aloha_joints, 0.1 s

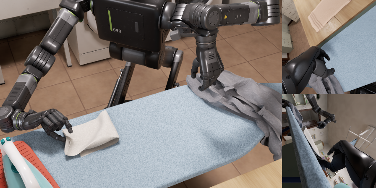R joints 73 9 -37 34 138 -82 -122, 645 9 922, 25 90 -35, -43 43 79, 13, tips 15 27 124, 15 67 125, 7 43 74, -10 40 66, -21 39 60. L joints -11 116 48 107 104 -102 79, 400 369 1066, -24 -25 -94, -65 -68 34, 19, tips 15 -23 125, 15 -71 125, 7 -43 74, -10 -40 66, -22 -39 60. Torso joints 187. Camera 1345 516 1893, -68 -25 -69, -35 94 2
[-0.198, 2.020, 0.832, 1.869, 1.816, -1.779, 1.373, 0.19, 0.015, -0.023, 0.125, 0.015, -0.071, 0.125, 0.007, -0.043, 0.074, -0.010, -0.040, 0.066, -0.022, -0.039, 0.060, 1.269, 0.158, -0.650, 0.592, 2.409, -1.427, -2.125, 0.14, 0.015, 0.027, 0.124, 0.015, 0.067, 0.125, 0.007, 0.043, 0.074, -0.010, 0.040, 0.066, -0.021, 0.039, 0.060, 0.187]

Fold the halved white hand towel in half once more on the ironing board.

[-0.198, 2.020, 0.832, 1.870, 1.816, -1.779, 1.373, 0.19, 0.015, -0.023, 0.124, 0.015, -0.071, 0.125, 0.007, -0.043, 0.074, -0.010, -0.040, 0.066, -0.021, -0.039, 0.059, 1.338, 0.182, -0.672, 0.558, 2.366, -1.473, -2.120, 0.14, 0.015, 0.027, 0.124, 0.015, 0.067, 0.125, 0.007, 0.044, 0.073, -0.010, 0.040, 0.065, -0.021, 0.039, 0.059, 0.187]
